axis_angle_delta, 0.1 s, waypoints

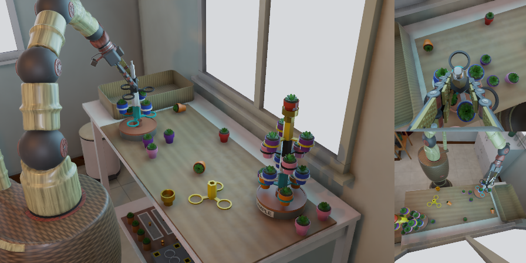R 674 315 265, 38 -32 -87, -64 -77 0, 29. Base. Camera -475 -963 992, 68 54 -50, 62 -79 -2

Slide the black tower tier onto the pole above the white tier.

position: -0.1 0.0 0.0; rotation: -0.72 0.69 -0.11 0.3; gripper: 4.9
base: 0.0 -0.1 0.0
